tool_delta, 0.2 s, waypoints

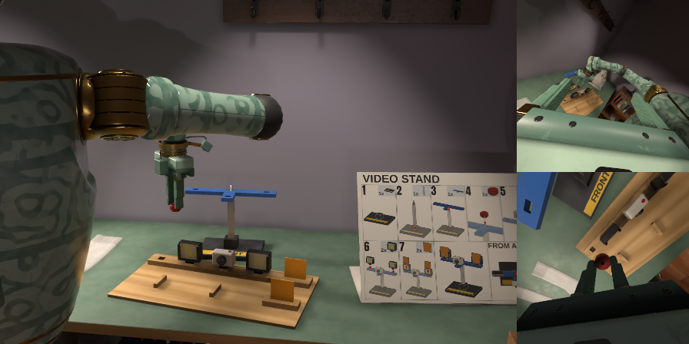R -201 446 1319, 0 100 0, 62 0 -78, 26. L -606 139 1210, 97 10 20, 22 -39 -89, 110. Camera 626, 0 27 96, 100 -1 0

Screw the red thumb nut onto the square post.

R539499463500500470474 L500500500
